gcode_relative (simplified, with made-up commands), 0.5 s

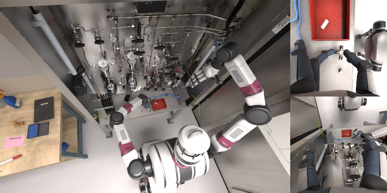R 444 -241 669, 0 0 -100, 0 100 0, 126, tips 0 -75 145, 23 74 147, 0 74 147, -23 74 147. L 569 -19 58, -5 -38 -92, -100 8 2, 22, tips 0 21 145, 23 -90 139, 0 -18 147, -23 -89 140. Camera 116 261 1299, 42 -19 -89, -24 -97 9

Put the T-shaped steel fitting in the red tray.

T1 G91 G1 X0.0 Y0.1 Z0.0
T2 G91 G1 X8.0 Y-46.9 Z17.1 A3.7 B-0.1 C32.7 S6.7
T2 M100 (thumb) 0.0 -3.9 -1.2
T2 M100 (index) 0.0 1.6 0.4
T2 M100 (middle) 0.0 6.9 -2.7
T2 M100 (ring) 0.0 6.3 3.7
